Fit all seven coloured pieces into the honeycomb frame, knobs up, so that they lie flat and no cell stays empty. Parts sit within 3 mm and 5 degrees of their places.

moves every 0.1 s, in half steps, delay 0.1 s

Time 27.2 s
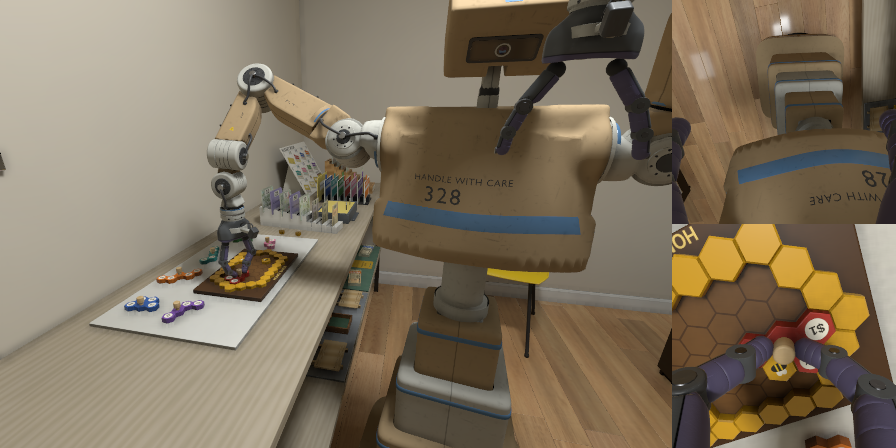C519 R432600452500600499437500422014t500484646i500515647e449485481 L570509358500600500406500535126t500575646i500426647e628446382

Rt500496500
Ri500503500
R503494499
R502486501
R502478501
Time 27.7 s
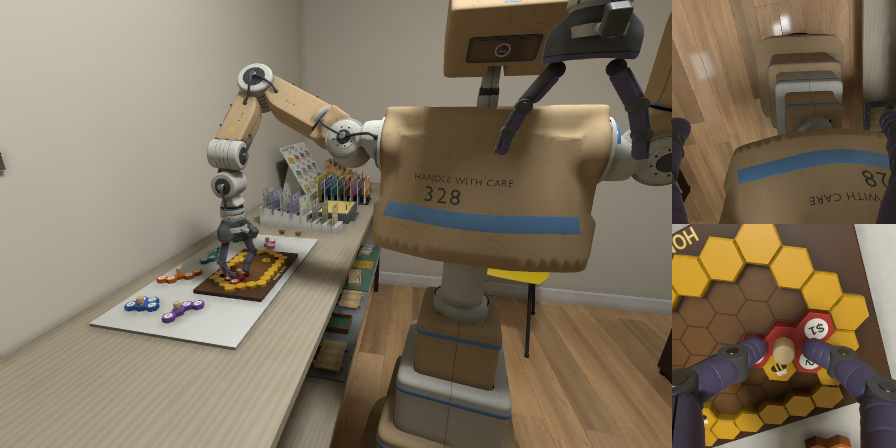C519 R432599451500600499437500422024t500479646i500520647e449485481 L570509358500600500406500535126t500575646i500426647e628446382

R502468501
R499464502
R488474504500496500500
R471490508500492500500
R445496514500486500500
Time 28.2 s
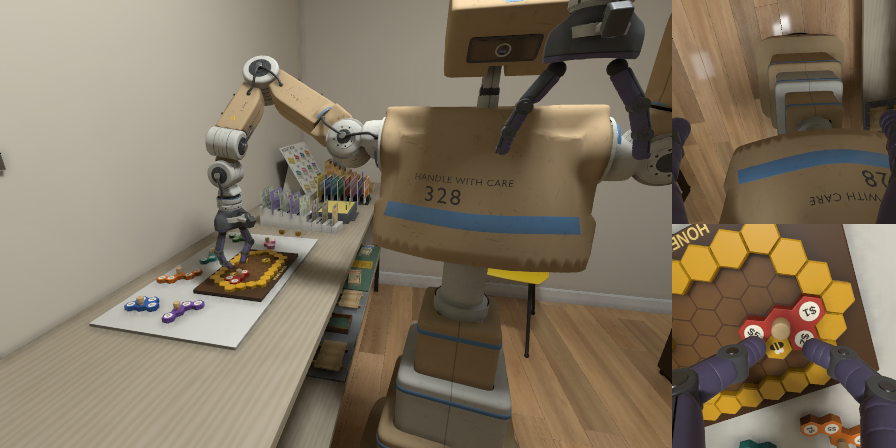C519 R429593452500600499439500421024t500479646i500520647e452481482 L570509358500600500406500535126t500575646i500426647e628446382

R421498518500482500500
R405498522500478500500
R398496524502476501500
R395496525501474503500
R398496524501476503500
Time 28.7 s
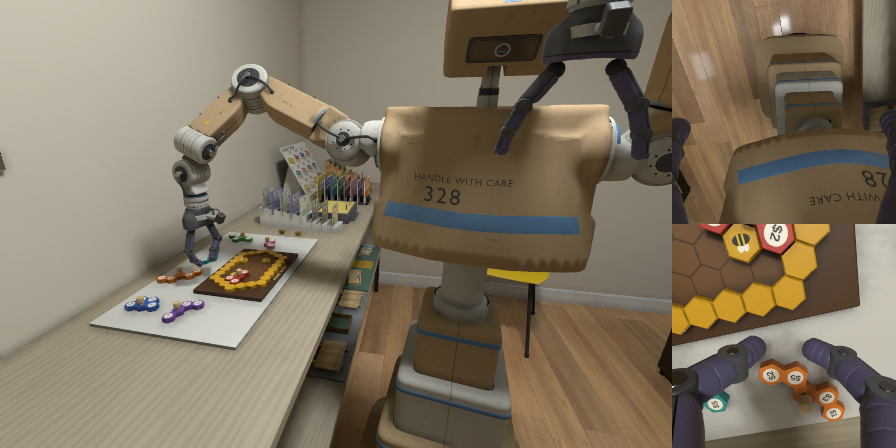C519 R405593457501600500455500411024t500479646i500520647e446486477 L570509358500600500406500535126t500575646i500426647e628446382

R418498520501480503500
R434500517501484503500
R460502510501490503500
R482506505
hold
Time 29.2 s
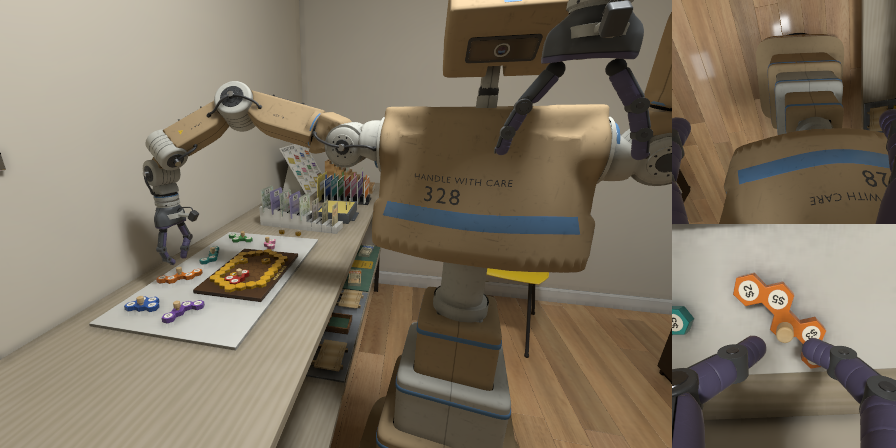C519 R387594461501600500469500405024t500479646i500520647e438497467 L570509358500600500406500535126t500575646i500426647e628446382

R501498503501500503500
hold
hold
R504506501
R504516498
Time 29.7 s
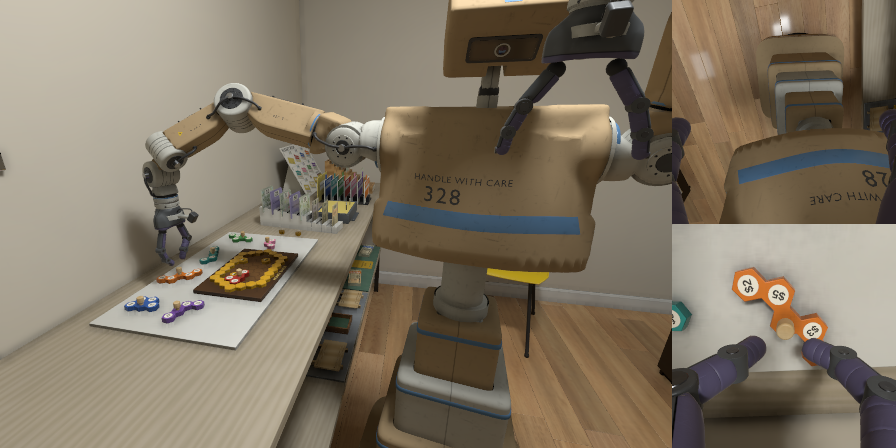C519 R386595461500600500469500405024t500479646i500520647e438497467 L570509358500600500406500535126t500575646i500426647e628446382

R504526498
R504530501t500505500i500494500
R504524501
R503514502t500505500i500494500
R503504502t500505500i500494499
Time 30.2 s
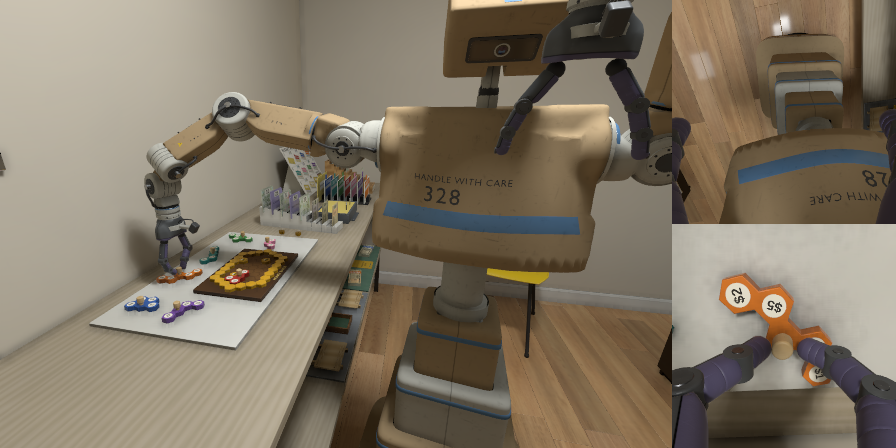C519 R386602461500600500469500405016t500484646i500516647e437502467 L570509358500600500406500535126t500575646i500426647e628446382

Rt500505500i500494500
Rt500501500i500499500
Rt500505498i500492497
Rt500510496i500485493
Rt500513494i500480490
Ri500481491
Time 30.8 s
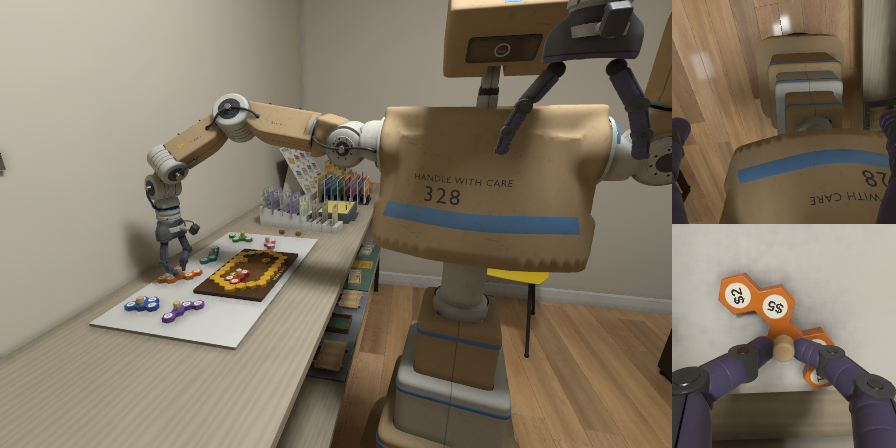C519 R386603461500600500469500405010t500486646i500512647e437503467 L570509358500600500406500535126t500575646i500426647e628446382

R503488502t500513494i500480491
R506476502500496500500
R511456502500486500500
R515438503500474500500
R522440503500456500500e518440498
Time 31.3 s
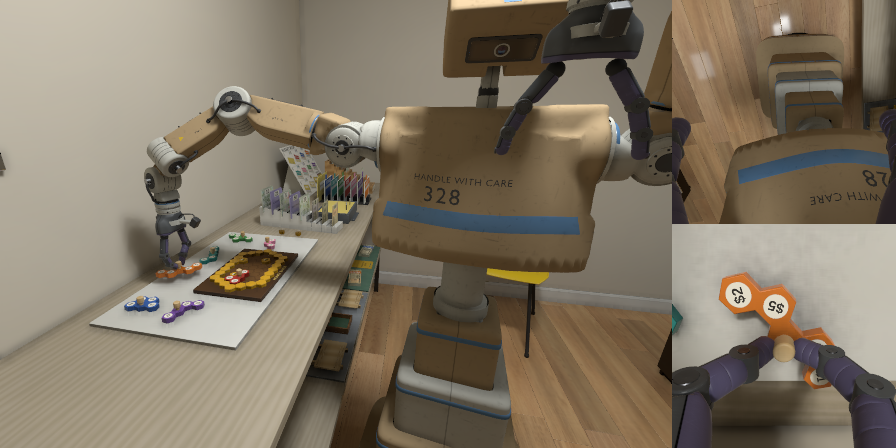C519 R388595461500600500479500402009t500487646i500512646e439495468 L570509358500600500406500535126t500575646i500426647e628446382

R531454501500436500500
R537472502500420500500
R539488502500412500500
R541496503500410500500
R541496503501412498500
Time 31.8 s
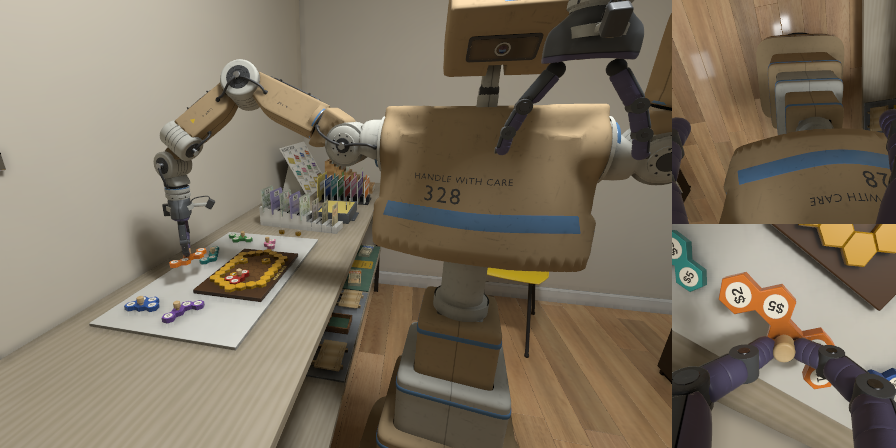C519 R396589461499600500542500409009t500487646i500512646e443484467 L570509358500600500406500535126t500575646i500426647e628446382

R541496503501412498500
R539496502500412500500
R539496502498410499500
R538496503500410500500e508480477
R540496505500410500500
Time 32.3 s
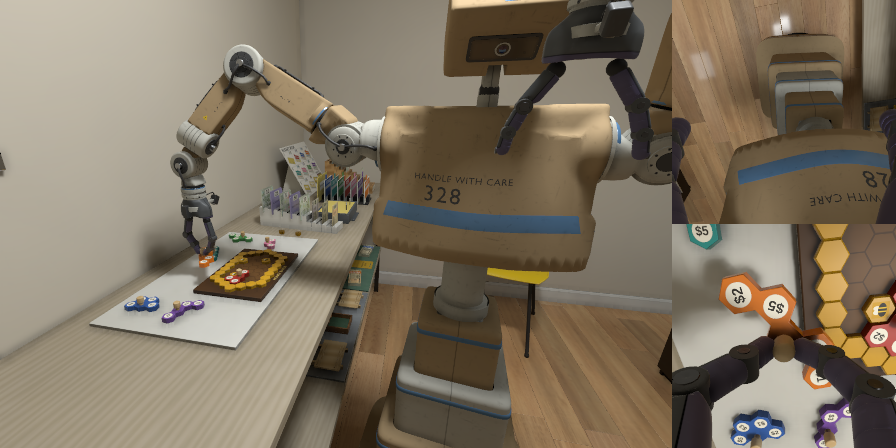C519 R406589461500600500596500471009t500487646i500512646e447476465 L570509358500600500406500535126t500575646i500426647e628446382

R541496503500410500500
R539496502500410500500
R539496502500410500500
R539498502500410500500
R539498502500410500500
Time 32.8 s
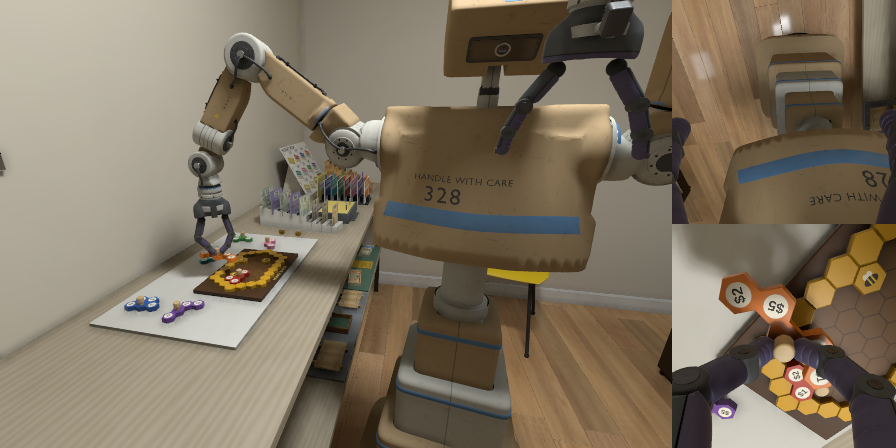C519 R416589462499600500585501553009t500487646i500512646e450471459 L570509358500600500406500535126t500575646i500426647e628446382

R541496503500410500500
R539496502501412498500e504492476
R537498502501416498500e502494475
R532500502498426499500e500498486
R525512502498446499500
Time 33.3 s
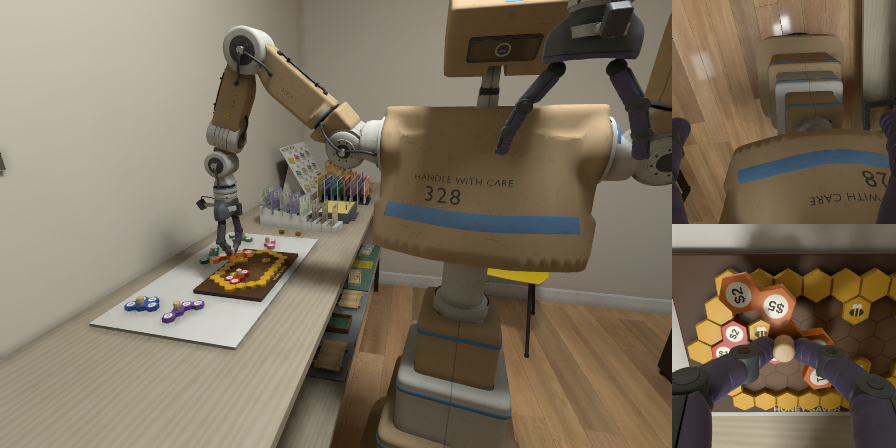C519 R426589462500600500520500598009t500487646i500512646e452468453 L570509358500600500406500535126t500575646i500426647e628446382

R517526504500466500500
R509530501500482500500
R504522501
hold
R502498501499500502500
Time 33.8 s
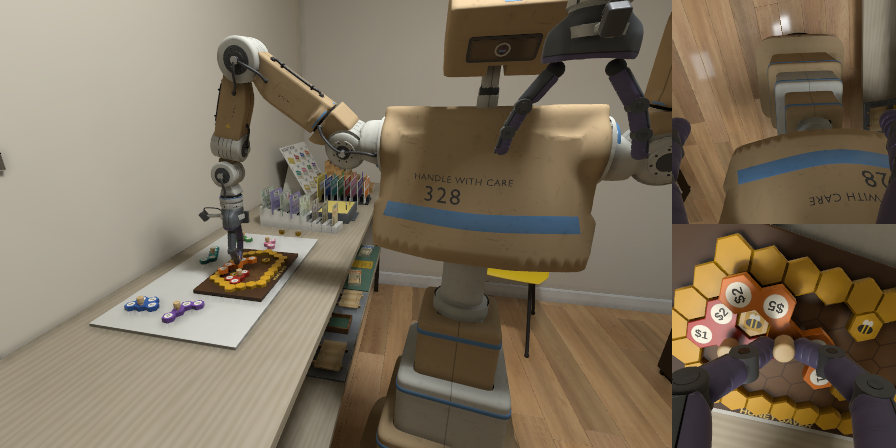C519 R428595462500600500497500600009t500487646i500512646e448472453 L570509358500600500406500535126t500575646i500426647e628446382

hold
hold
R504500501500498500500
R506502502502496501500
R506506502
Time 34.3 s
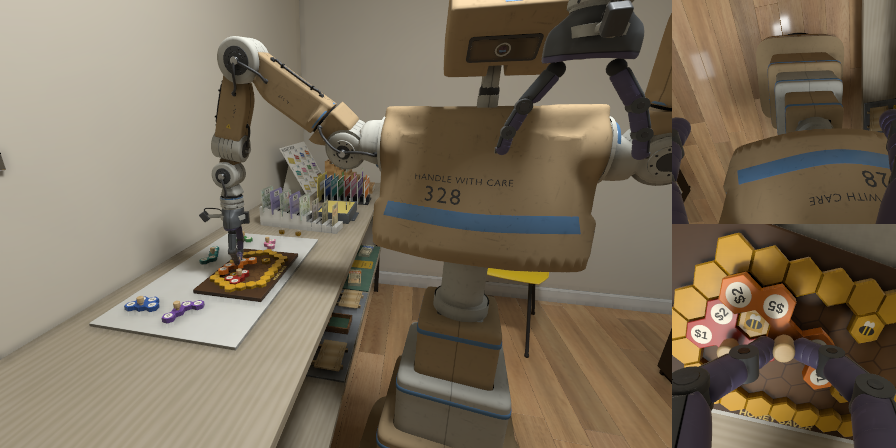C519 R429596462500600500496500600009t500487646i500512646e448472453 L570509358500600500406500535126t500575646i500426647e628446382

R504510501
R502512501
R502512501t500510496i500485494
R503508502t500503499i500495498
R503502502t500499500i500501500
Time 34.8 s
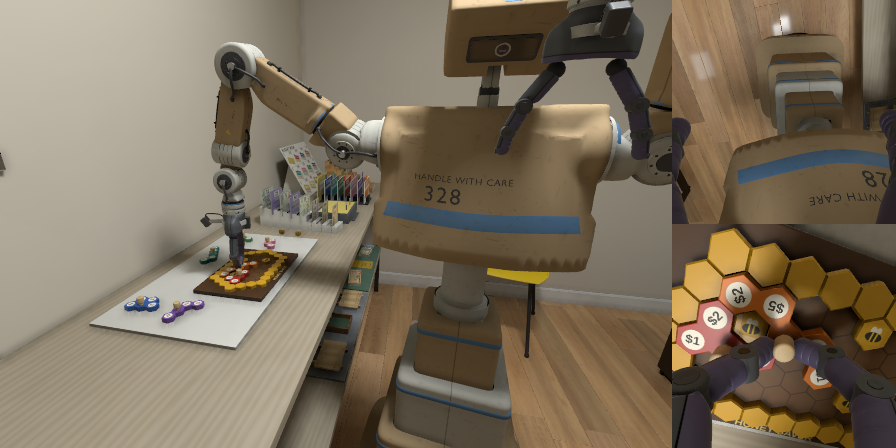C519 R429599462500600500495500600009t500487646i500513647e446475454 L570509358500600500406500535126t500575646i500426647e628446382

R502498501t500497500i500503500
R502498501t500495500i500505500
Rt500493500i500507500
Rt500496500i500505500
hold
